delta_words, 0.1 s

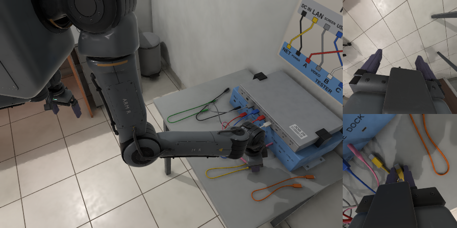R 321 808 422, 32 95 -1, -2 0 -100, 23. L -444 784 660, 0 100 0, 98 0 -19, 94. Base. Camera 1604, 1 77 64, 100 -1 0

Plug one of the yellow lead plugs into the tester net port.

R left 1 down 1 near 1 ccw 1 B500500500
